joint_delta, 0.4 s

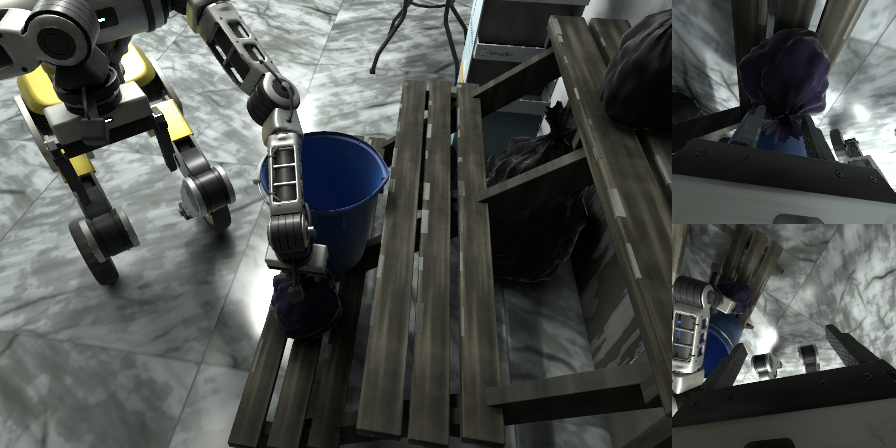R joints 107 21 -89 84 -74 99 -116, 463 -62 512, 0 0 -100, 0 -100 0, 110. L joints 58 9 -69 42 53 -94 -15, 508 174 157, -22 22 -95, -71 -70 0, 50. Torso joints 41. Camera 1031 -109 942, -56 39 -73, 58 82 0

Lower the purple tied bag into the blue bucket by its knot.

R500500500499500500500500 L500499500496500502498488
